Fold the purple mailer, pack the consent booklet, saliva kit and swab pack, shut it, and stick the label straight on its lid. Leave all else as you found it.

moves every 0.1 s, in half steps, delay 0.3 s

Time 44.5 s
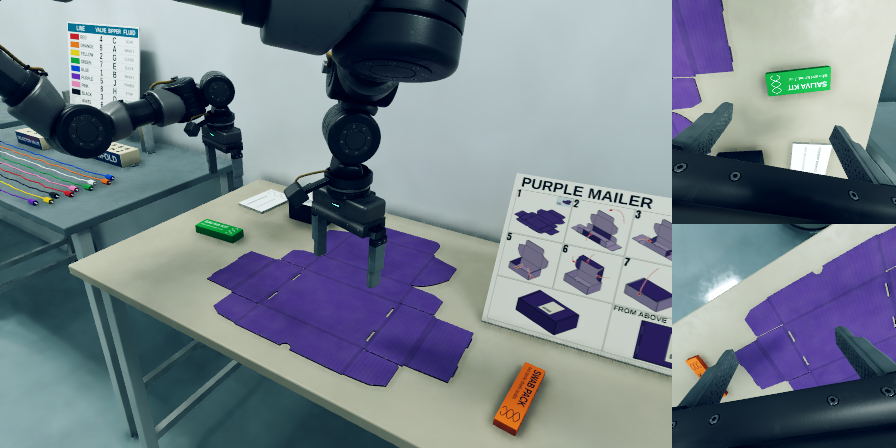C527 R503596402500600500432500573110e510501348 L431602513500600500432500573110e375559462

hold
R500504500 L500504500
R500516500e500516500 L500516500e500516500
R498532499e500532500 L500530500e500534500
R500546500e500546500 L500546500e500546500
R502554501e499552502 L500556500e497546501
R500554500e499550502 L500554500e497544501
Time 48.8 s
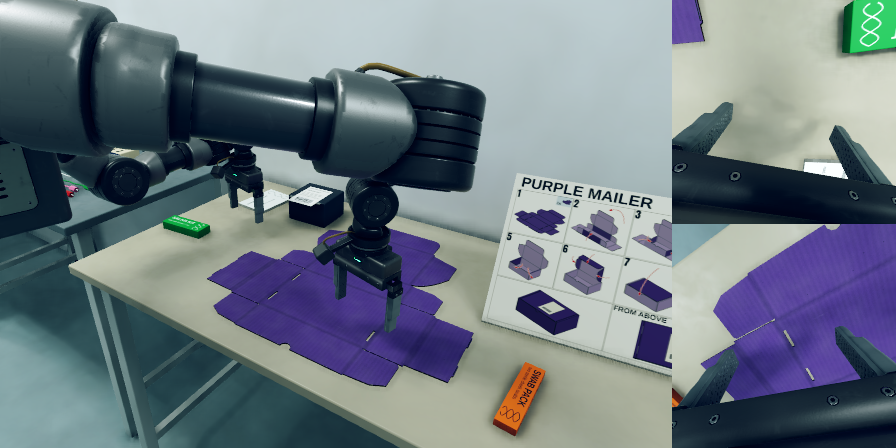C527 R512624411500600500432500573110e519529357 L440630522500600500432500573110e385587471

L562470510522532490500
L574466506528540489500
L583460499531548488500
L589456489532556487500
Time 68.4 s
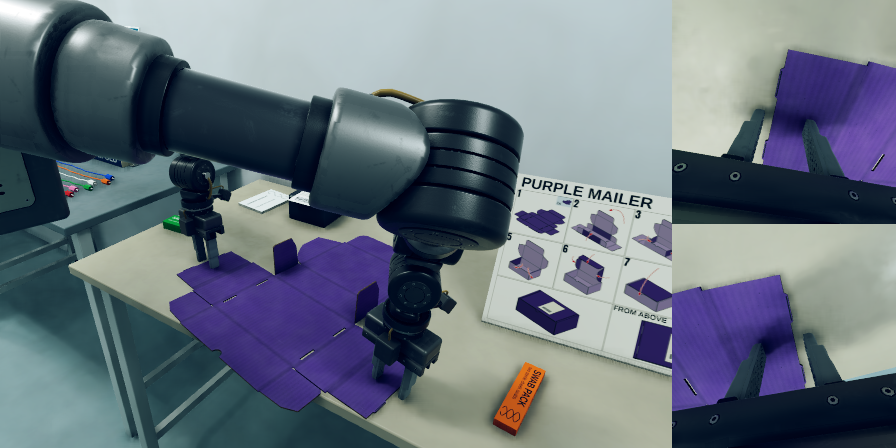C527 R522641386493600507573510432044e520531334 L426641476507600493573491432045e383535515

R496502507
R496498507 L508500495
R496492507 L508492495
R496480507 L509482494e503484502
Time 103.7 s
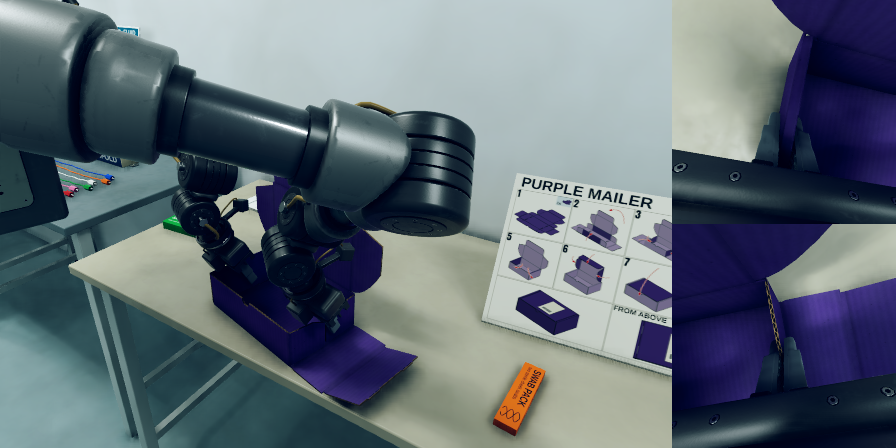C527 R498634413532589534573500432003e517537352 L454635454534588533571499429011e413545482

hold
R499508502499498502506 L501516506499500502506
L501526506
L501536506e496514495
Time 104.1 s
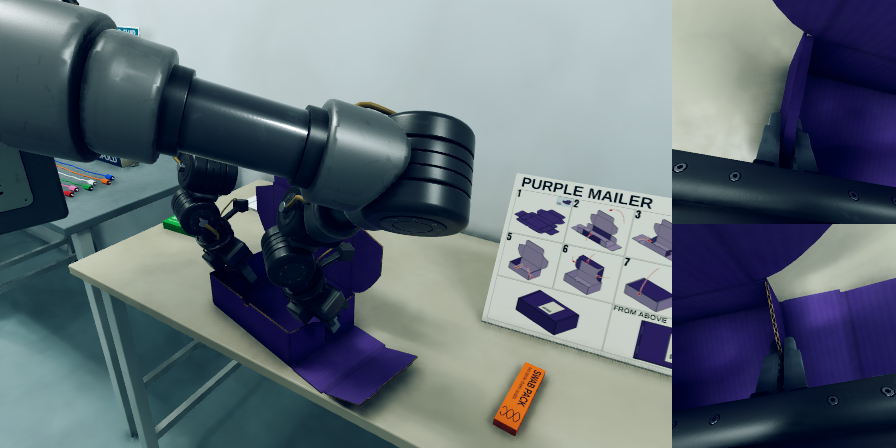C527 R498634413532589534573500432003e517537352 L454635454534588533571500429009e413545482

L501538506500500500506
L501540506
L502538508
hold
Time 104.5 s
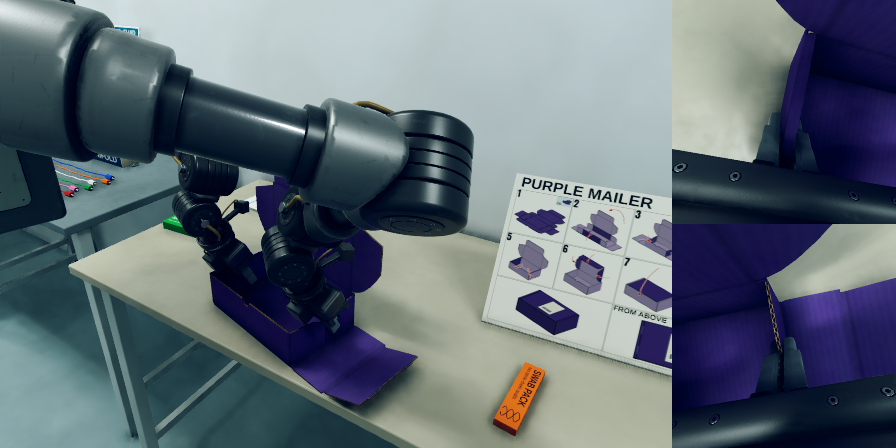C527 R498634413532589534573500432003e517537352 L454636454532589533571500430009e413545482

R501508503499498502515
hold
hold
hold
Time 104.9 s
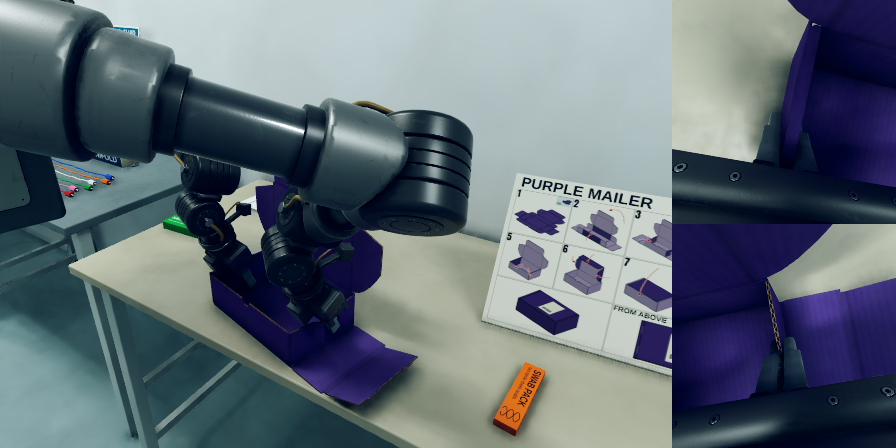C527 R498634413532589534573500432003e517537352 L454638454530590530571500429009e413545483

hold
hold
R503502502
R504492505
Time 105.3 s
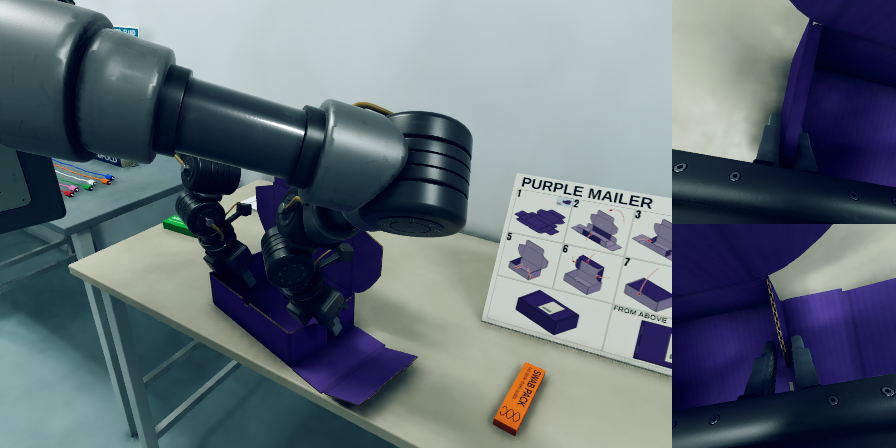C527 R498634414531589534573500432018e517538352 L454638454530591530571500429009e413545483

R506476506
R507444507
R510424499501500503497
R527442475501500514500
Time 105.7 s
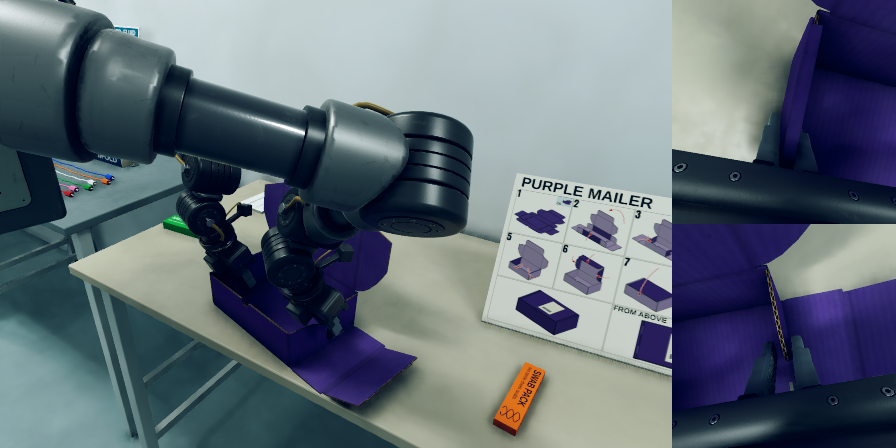C527 R498634413531589534573500432018e517537352 L454638453530591529570500429010e413545483

R550476446501500529500e512456381
R563494431504500535497
R567500426504502535500 L504526509
R564510427497500528500 L504516509505498496500
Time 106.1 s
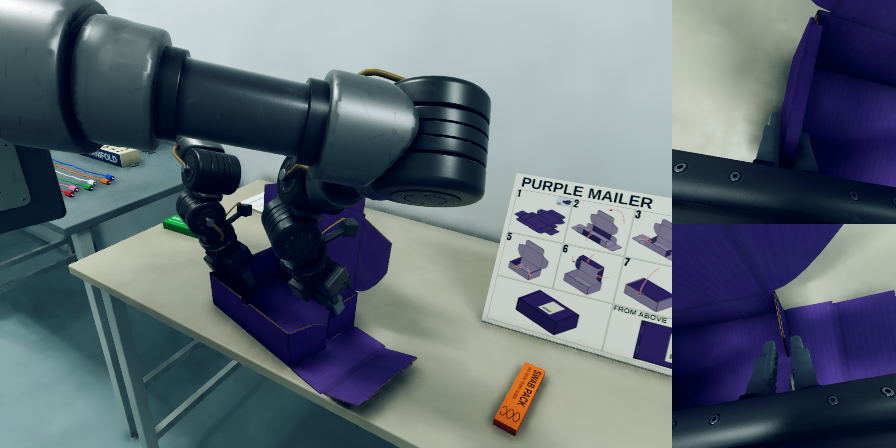C527 R500622412528590534573503432015e520528347 L454638453530591529570500429009e413545483

R564518427488500519500 L504504509500498500500
R565530425482498510500 L505502510500498500500
R563540424476498504500
R551558435478498501503e502508515 L500502504
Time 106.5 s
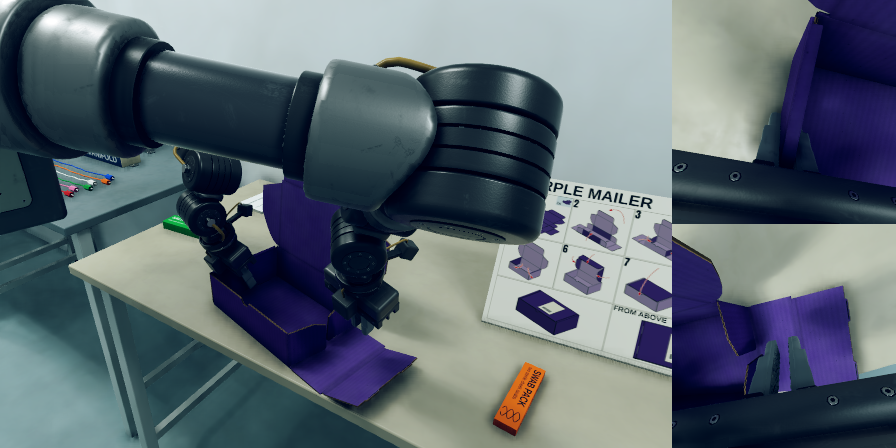C527 R512621397507594534570520432012e520523322 L454638453529591529570500429010e413545483

R535566454484498499500
R520548475 L498504503501500498500
R508520491497500498497
hold
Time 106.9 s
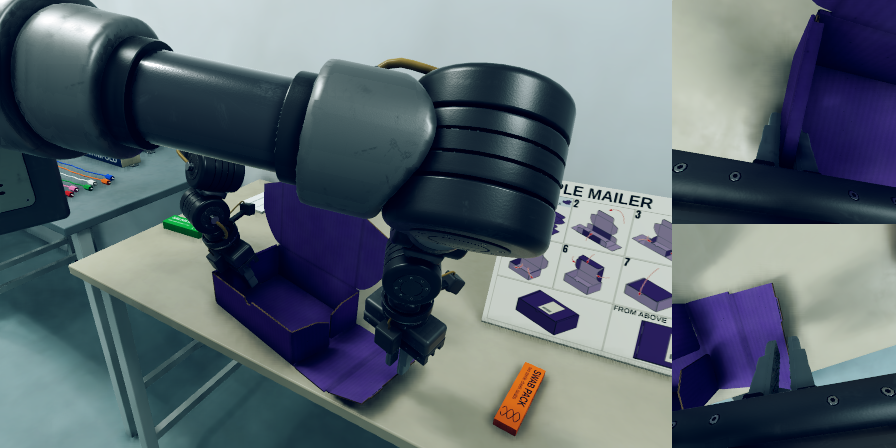C527 R525629382502598521570514430012e519523319 L454638454528592528571500429010e413545484

R497500501500500500497
hold
hold
hold
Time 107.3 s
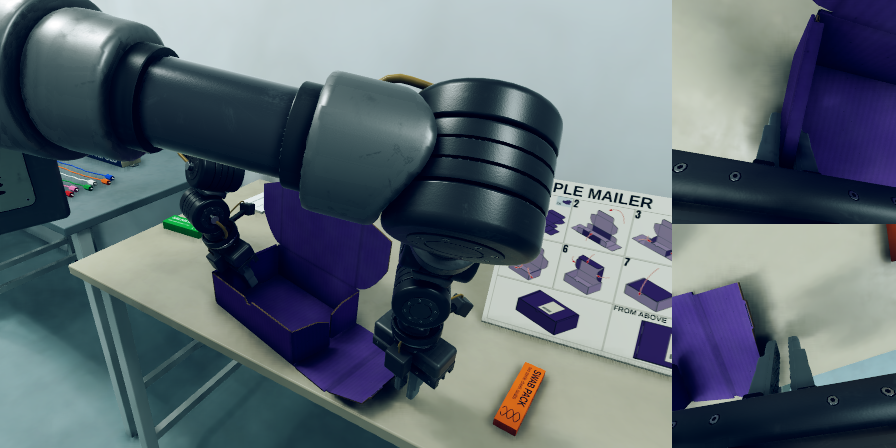C527 R527635379503598517571511430012e519525321 L454638454528592528571500429009e412545484

hold
hold
R498498499
R498496499
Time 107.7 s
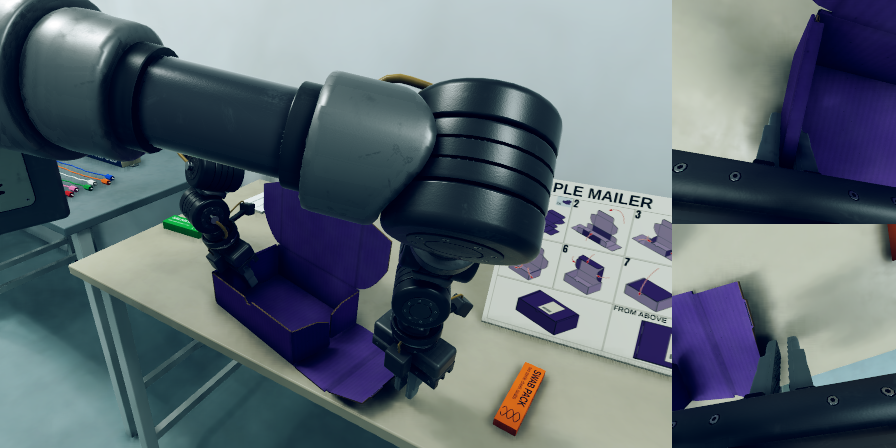C527 R527635379502598518571511430010e519525321 L454638454528592528571500429009e412545484

hold
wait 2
R501510503
R501520506500502500500
R495526511
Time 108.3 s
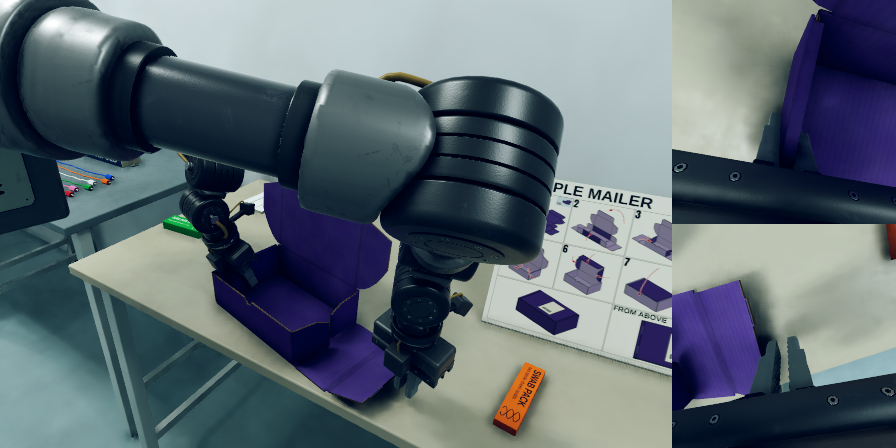C527 R527635378502598518571511430010e519525320 L454638454528592528571500429009e412545484

R488520516
R483492516506500499500
R483458516512502500500
R476428523518502504500
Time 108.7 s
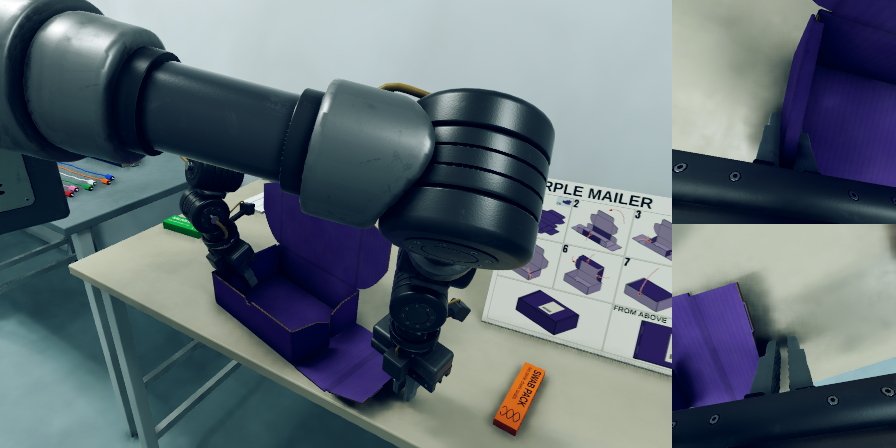C527 R527639380502598518570511430010e519527322 L454638454528592528571500429009e412545484

R466418533524502510532
R462428540522502511500
R462448540517500510500
R462458540515500509500e500486493
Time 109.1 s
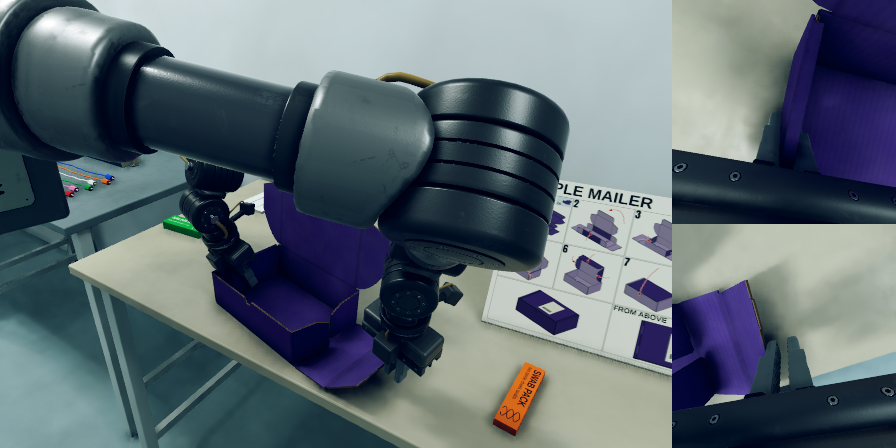C527 R522629384501596527569518430010e519525318 L454638454529592528571500429009e412545484

R459462543515502507526
R446468554515502507500
R431476570517502506514
R425494576516502508500
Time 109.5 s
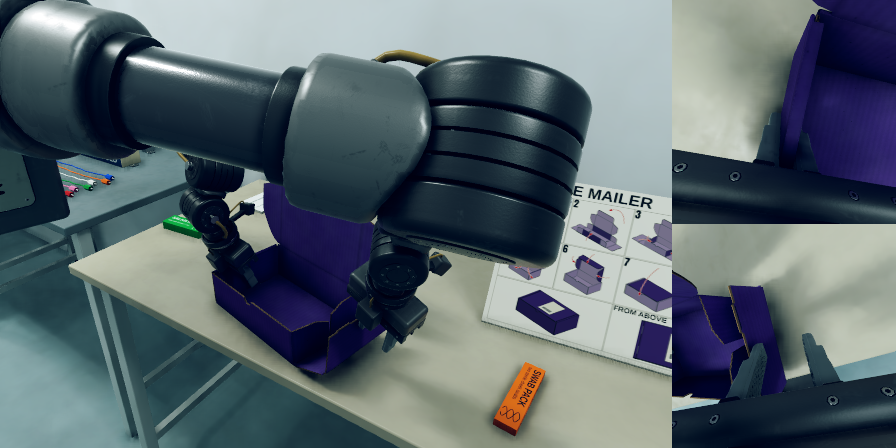C527 R515618392495592538567532433048e518521313 L454638454528592528571500429009e412545484

R425512576517502510500
R440524559515502509500e501538536
R460530539513502506495e498536522
R477530526507502500500e498530522
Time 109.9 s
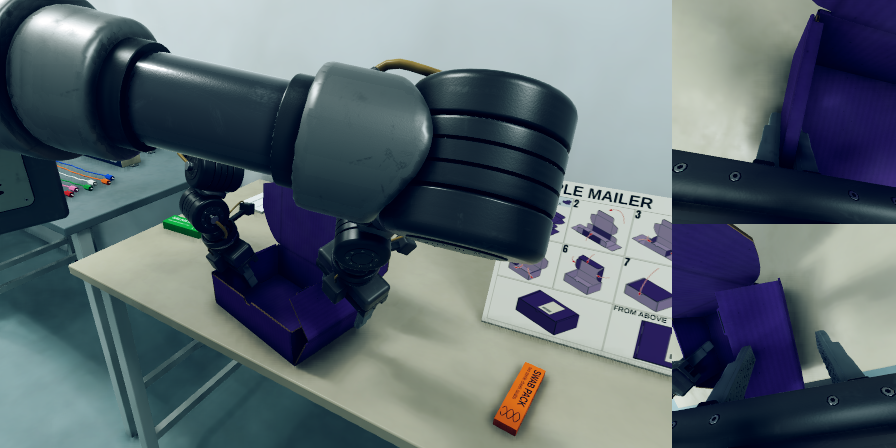C527 R501615406492587549564542436069e519523317 L454638454528592528571500430009e412545484

R486528519500502493492e500522531
R491528515494502487500
R495532511493504481494
R499536509487504476500 L501502503
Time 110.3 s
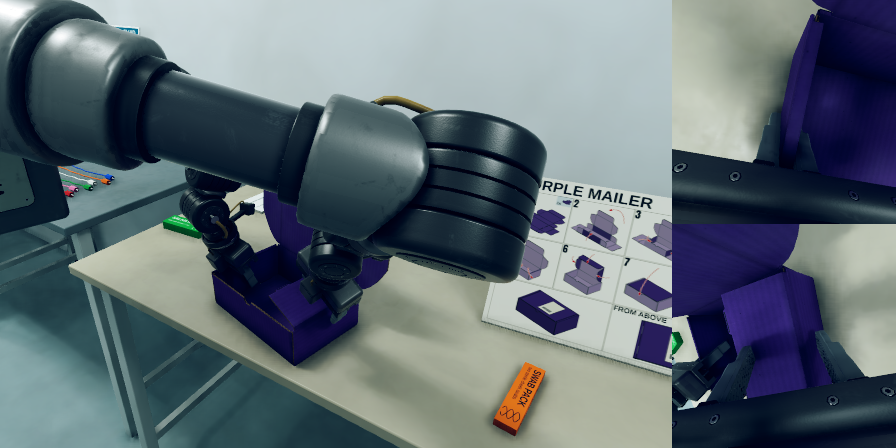C527 R493620414490583555562549438063e519531323 L454638454528592528571500429009e412545484

R501540506485504472488
R505540503481504470500
R506542501479502469490
R512540496480500467484
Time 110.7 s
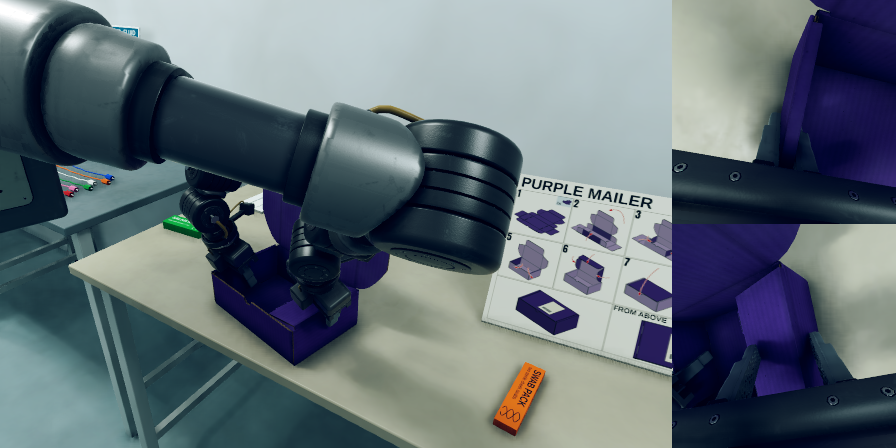C527 R493626415504587549566535434052e519534331 L454638455527592528571501430010e412545484

R514536497483500471483e488520573
R510528495488500478500e491516553
R509524496494500487490e491514530
R513516494497500493475
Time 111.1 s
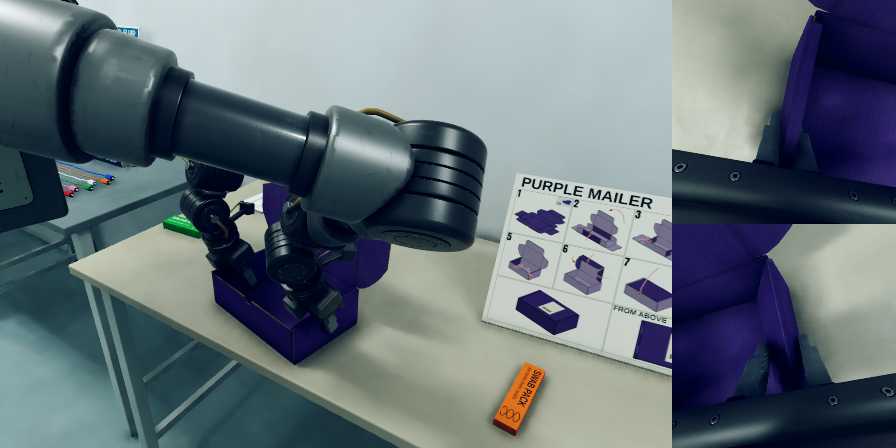C527 R495632414526589537570509430029e518538345 L454638455528592528571500430010e412545484

R512510496498500499500
R510506499
hold
hold
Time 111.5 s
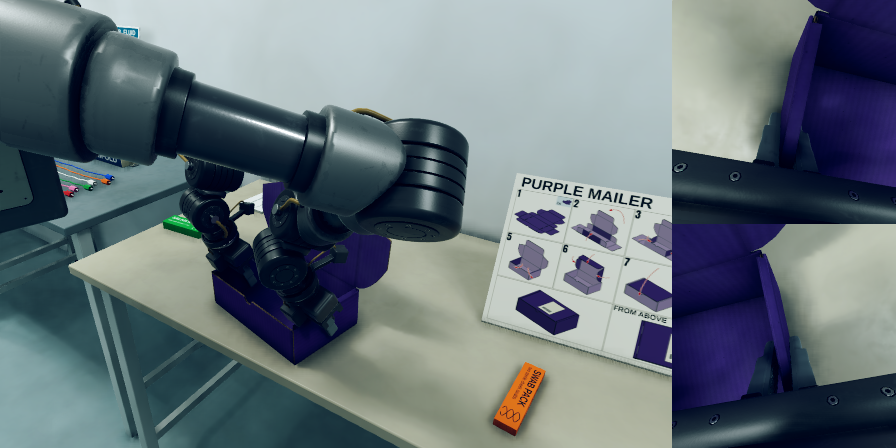C527 R497635413533588534571500430013e517539352 L454638455528592528571500430010e412545484

hold
hold
hold
hold
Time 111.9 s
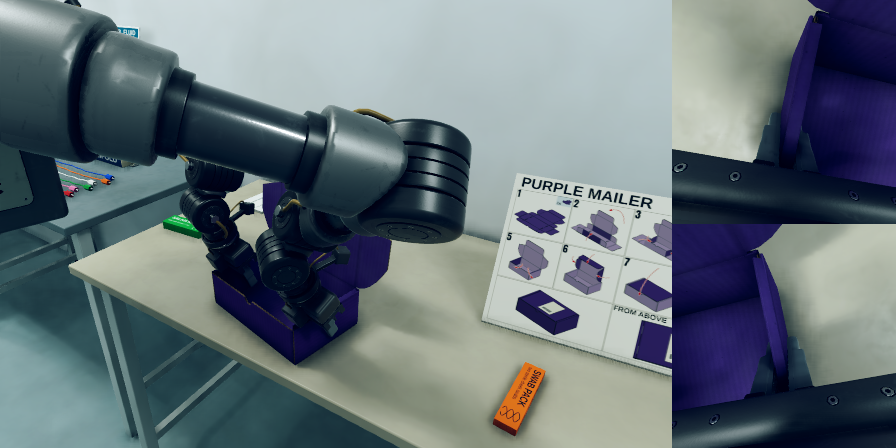C527 R497635413533588534571500430009e517539352 L454638455528592528571500430009e412545484

R506514501500502500506
R506524501
R506534501
R504538500500502500506
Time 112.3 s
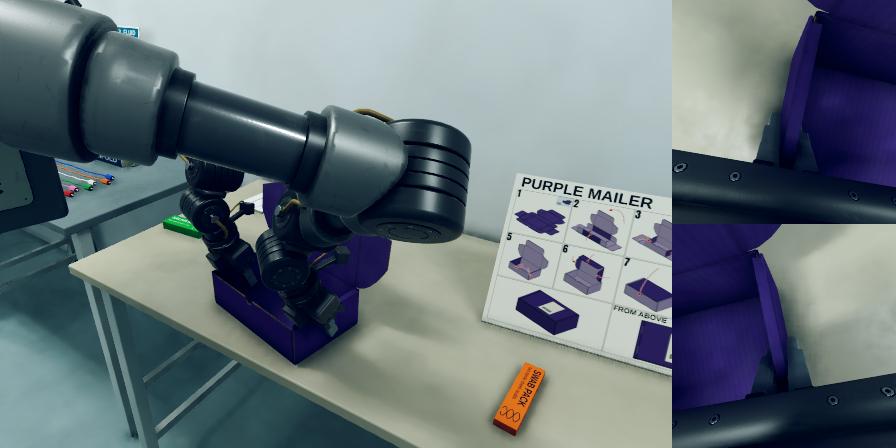C527 R497635413533588533571500430009e517539352 L454638455528592528571500430009e412545484

R506536501
R506534501502500497506
hold
hold
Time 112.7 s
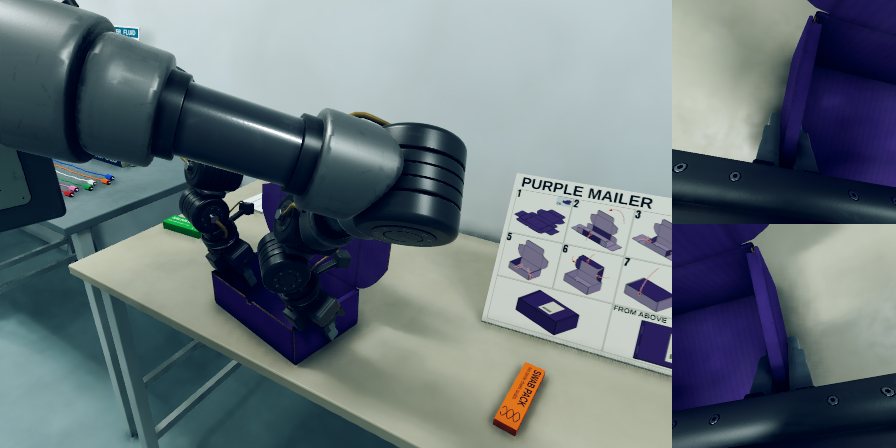C527 R497637413531589532570500429010e516540352 L454638455528592528571500430010e412545484

hold
R509528505
hold
hold
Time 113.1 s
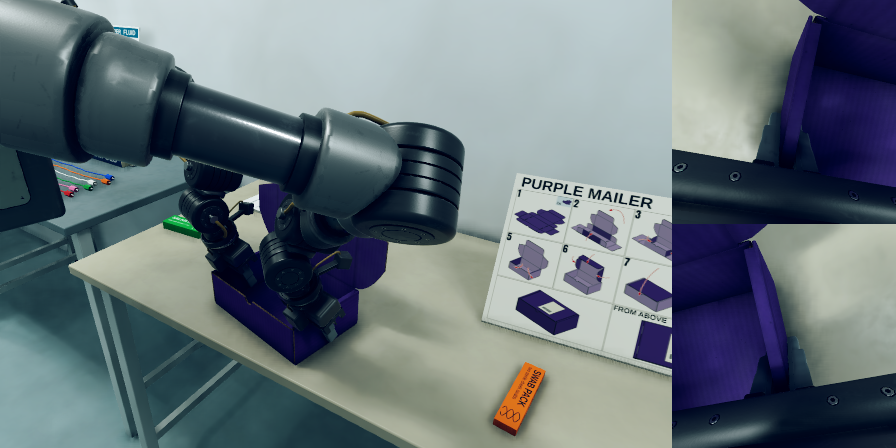C527 R497638413530590530571500429010e516541352 L454638454528592528571500430010e412545484

hold
R509526505
R509514505504500498500
R509504505499500502500
R509500505499500502500
R507500504499502502500
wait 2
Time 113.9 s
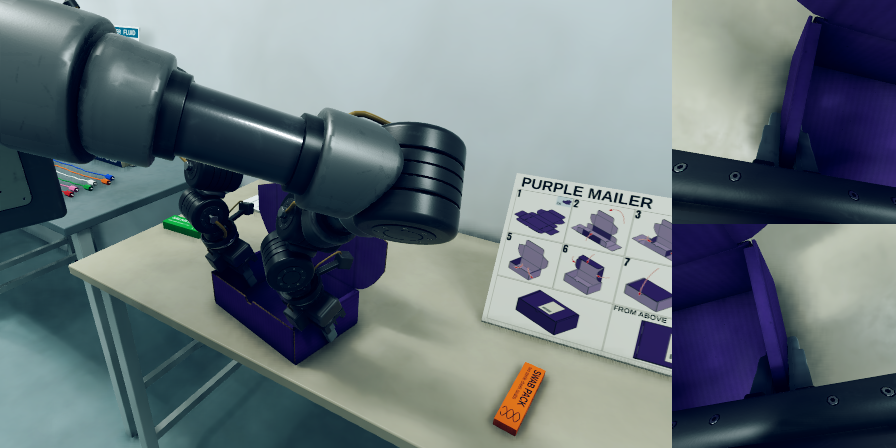C527 R497638413529591530571500430010e516540353 L454638455528592529571500430010e412545484

hold
R503496502501502498524 L498500499501502498524
R503494502 L498498499
R503494502
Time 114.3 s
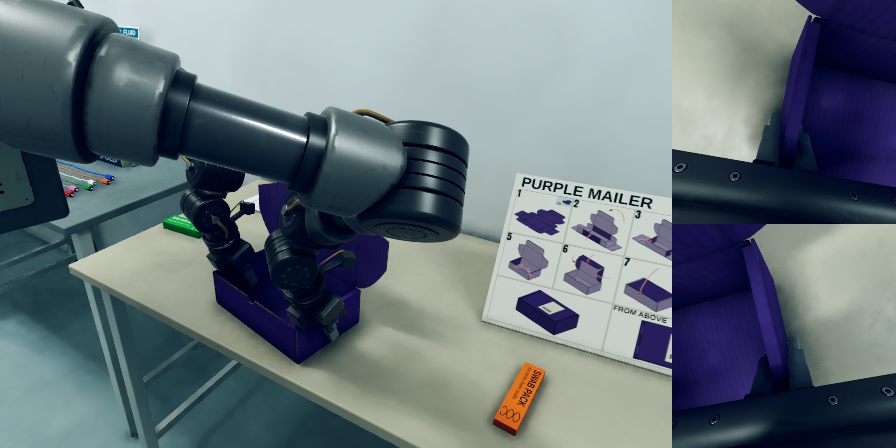C527 R497638413528591529571500430010e517540353 L454638455528592529572500430010e412545484

R502490501 L499492502
R500452500 L499452502e517454503
R500408500 L502408501e535402500
R500382500 L502382501e545358492
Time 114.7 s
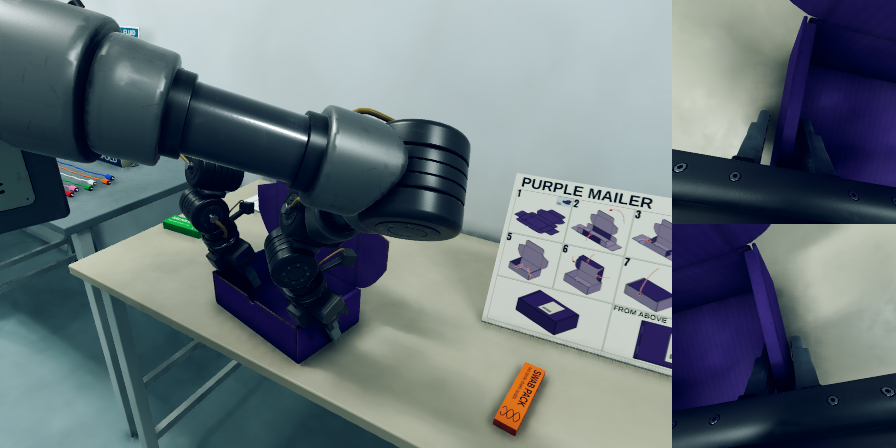C527 R498637413529591529571500430025e517539353 L454637454529591529571500430034e413544484

R499380494498504503500 L498378499e539344486
R495384478497518512500 L496372495
R491390461494534525500 L493374484e516348470
R488394450493542531500e508396467 L485390451e524362435
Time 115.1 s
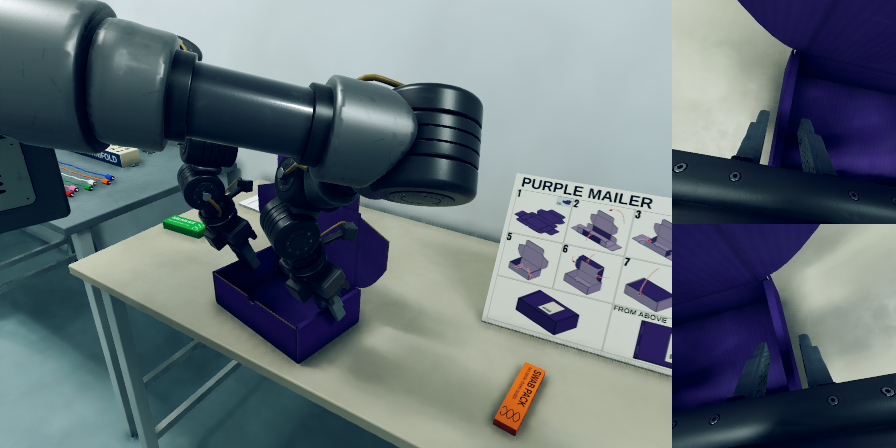C527 R498622413529591530571501429034e519529354 L455622454530591529571499429034e418528484

R486394449493544531500e501382456 L477416423e529384407
R487394445495544532500e496390441 L480454436e518434429
R488392448493544534500e490408424 L492482474e507470466
R485392451492544535500e486424412
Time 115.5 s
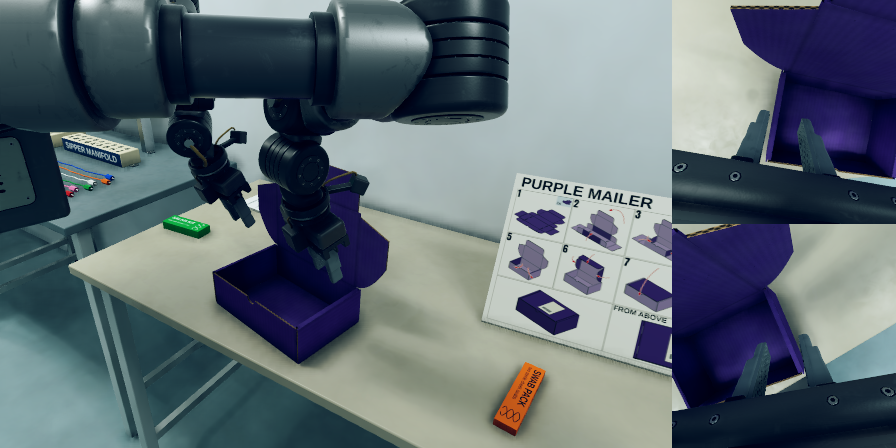C527 R496599408521595523555508417034e521509352 L453598451530591529571499429034e423498477

R485392456492544535500
R485392451493544534500
R485398451495540532500e475456414
R490434466496526521500e481470446
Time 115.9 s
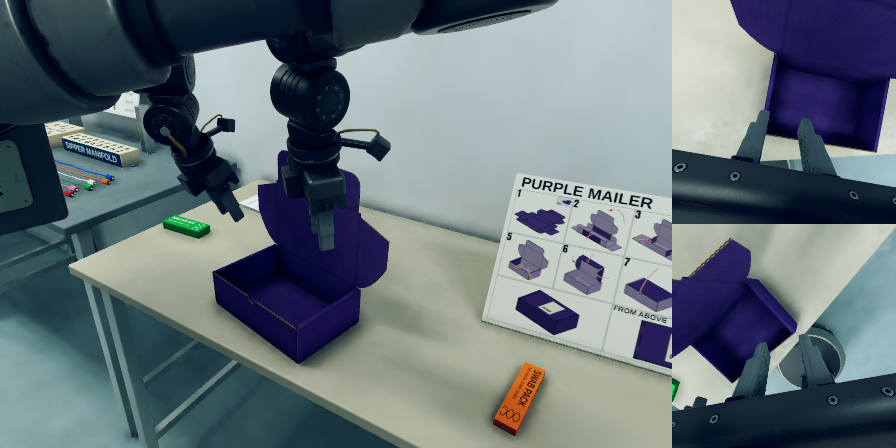C527 R494577397505599516525514404034e520490337 L451592442529591529571500430034e425489468

R495472485e490484478
hold
hold
hold
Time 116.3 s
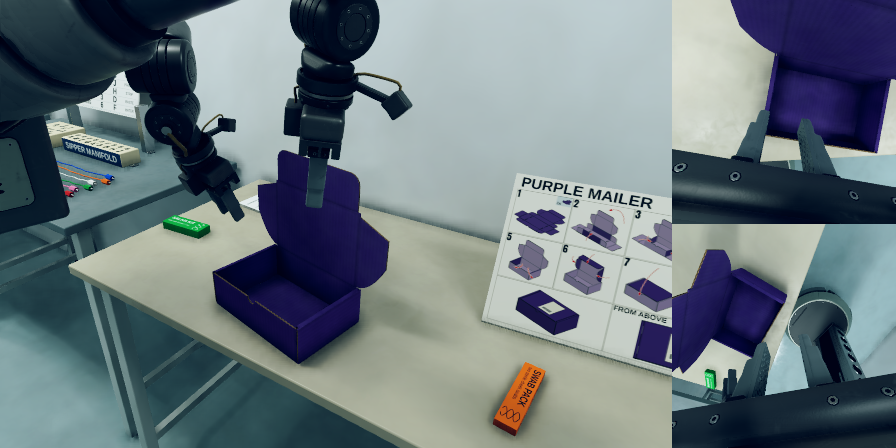C527 R491558388489598514497514401034e515481321 L451592442529591529571500430034e425489468

hold
L498498496
R500500496 L498498496
R499500497 L498498499
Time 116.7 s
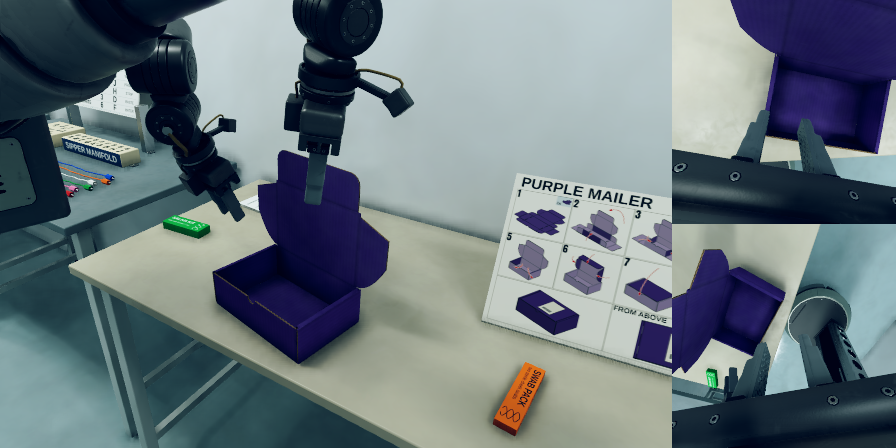C527 R491558388488598513496513401034e515480320 L451592443529591529571500430034e425489468

hold
L498500499
hold
hold
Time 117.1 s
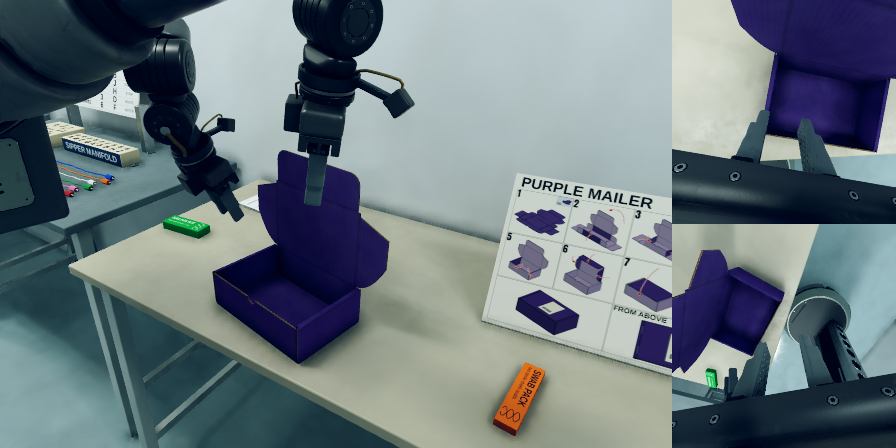C527 R491558387488598513496513401034e515480320 L451592442529591529571500430034e425489467

L500500500 B504500496
B516500483
B531499466
R510504503499502502500 L508504502 B541498454
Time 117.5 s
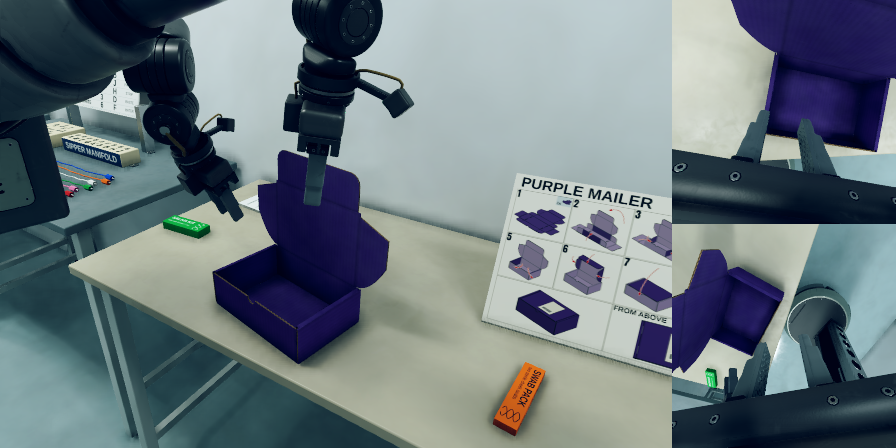C527 R491558387488598513496513401034e515480320 L450591442529591529571500430034e425489467

B542498455
B535499464
B520500480
hold
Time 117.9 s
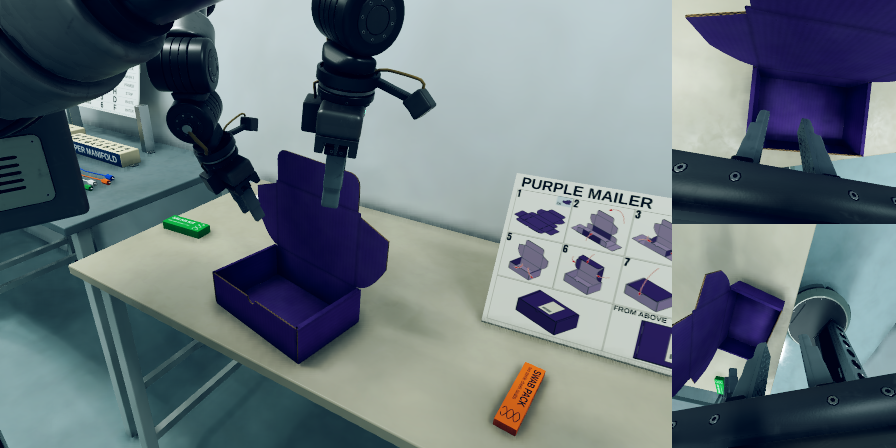C527 R499557384490598514487513402034e518480314 L464591442532591526564499423034e442489469

R479492498
L487494499
hold
hold
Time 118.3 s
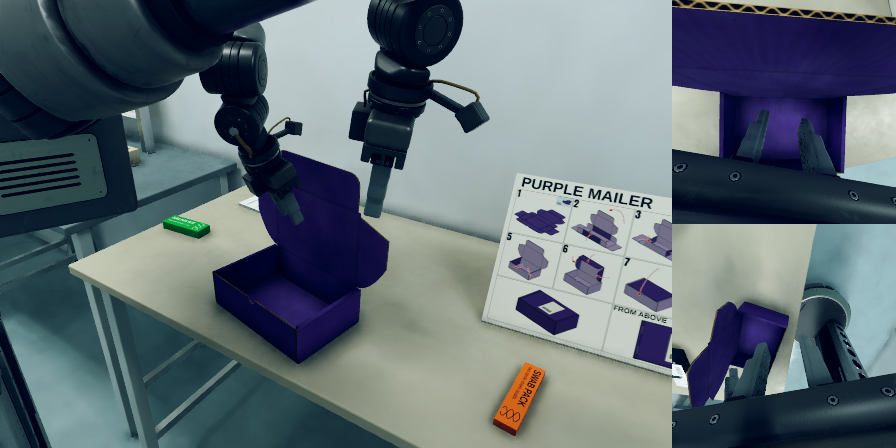C527 R510558381489598514479512403034e521481310 L478592442532592524559500419034e456489470

hold
hold
hold
hold
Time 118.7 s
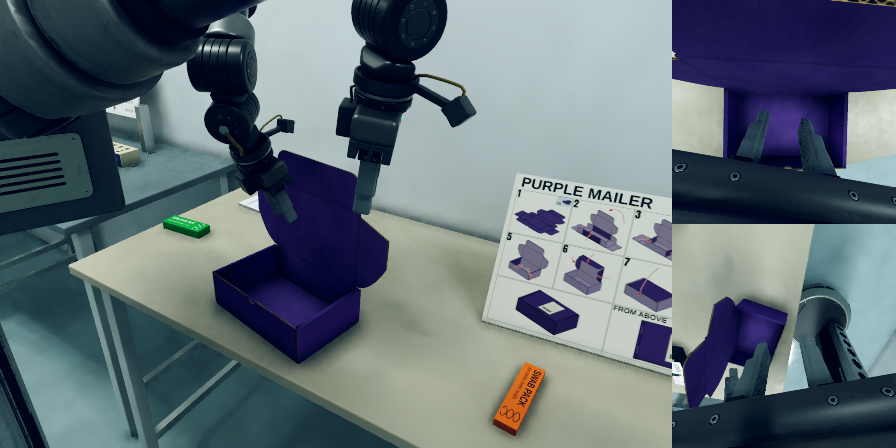C527 R508558381490598515480512403034e521480311 L477592442533591524559500419034e455489471

hold
L504450502497498503540
L503398503496496505540
L496370514494496504540e447376530
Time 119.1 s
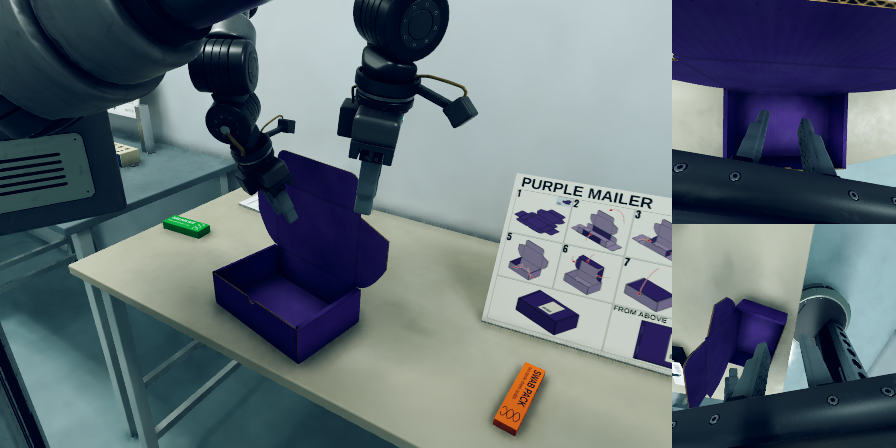C527 R507557381490598515480512403034e521480311 L476591442533591524559500419034e455489471

L488378530494494504540e435378542
L482406564493494506540e430412575
L476442599492494508540e428454606
L475474622492494508527
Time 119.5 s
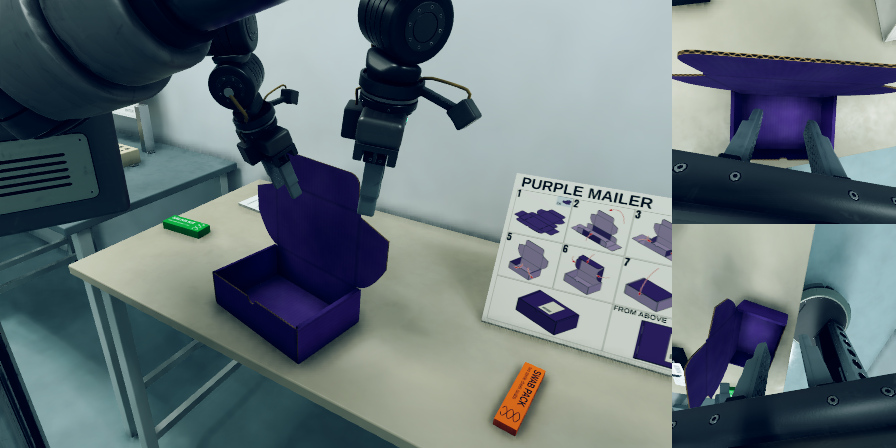C527 R508558381490598515479512403034e521480311 L477576443531592522561499420055e450475475

L472492629495496507500
L468500630496496505500
L468498625496494505500
L468498623496494505500e407514598
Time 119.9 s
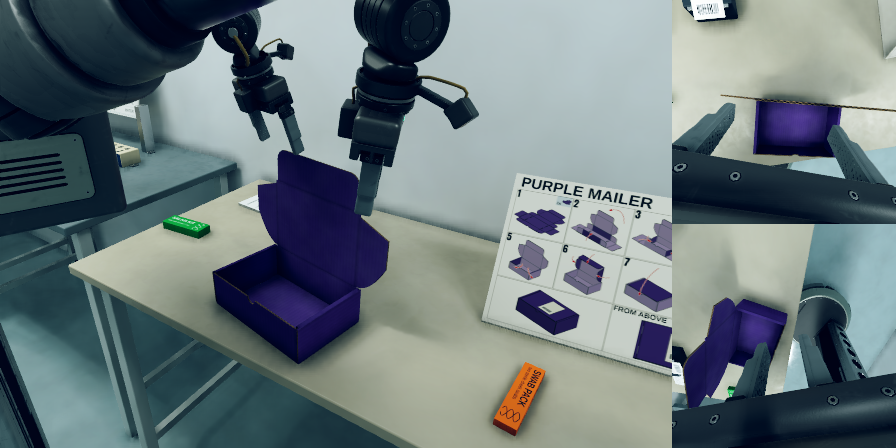C527 R508558381490598515479513403034e521481311 L472562460526595519564498423110e435463494

L469500626495494507500e404520590
L471500629496496505500e405532582
L471502629496496505500e408532570
L469502626496494505500
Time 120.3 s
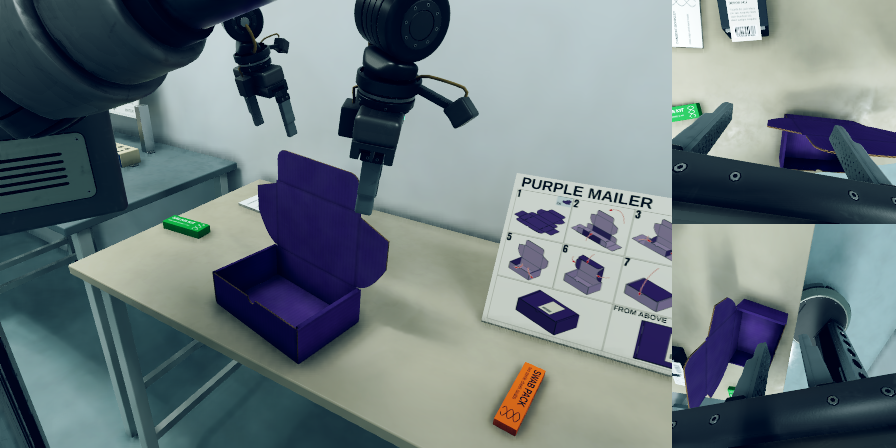C527 R508557381490598515480513403034e521480311 L466561486522596516566497425110e418466517

L469500626496494505500
L469498626496494505500
L469498626496496505500
L471500627496496505500e454512518
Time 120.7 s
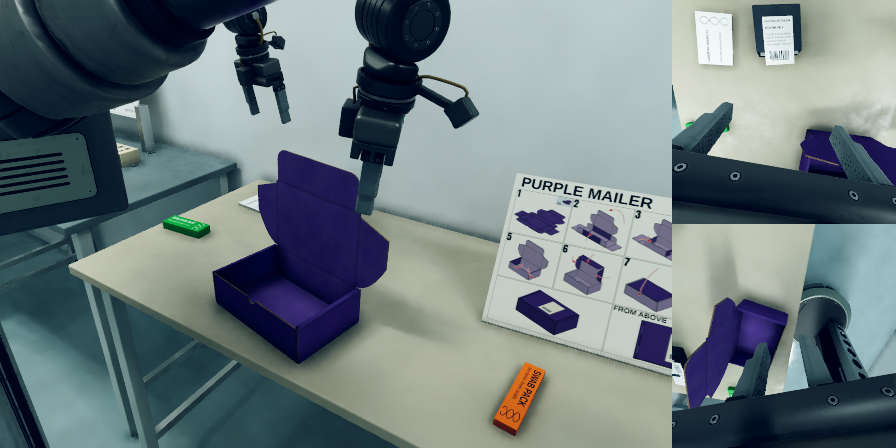C527 R508558382490598515480512403034e521480311 L460562512518597513569497428110e399472531

L471502629496494505500
L471506627496494505500
L472518620496494505500
L476548605495494507500
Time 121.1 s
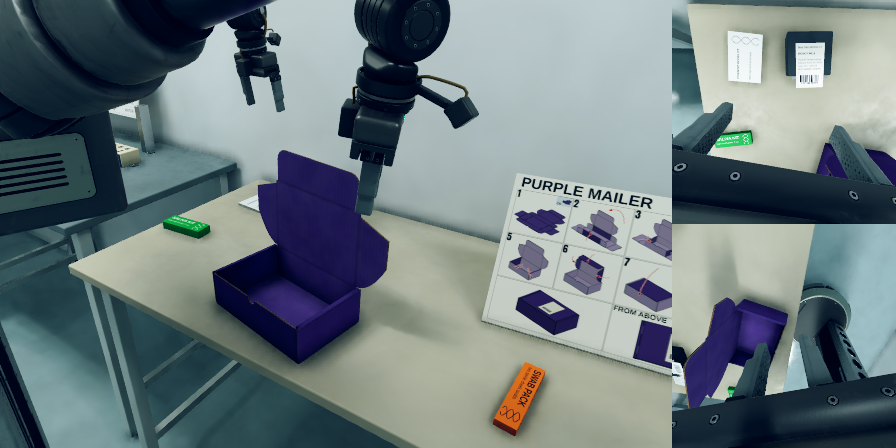C527 R508558381490598515480512403034e521480311 L454562538514598510571497430110e386476538

L482582579497494507500e527562513
L492610546497494507500e531584515
L496626520498494506500
L500634504498496506500e532592507
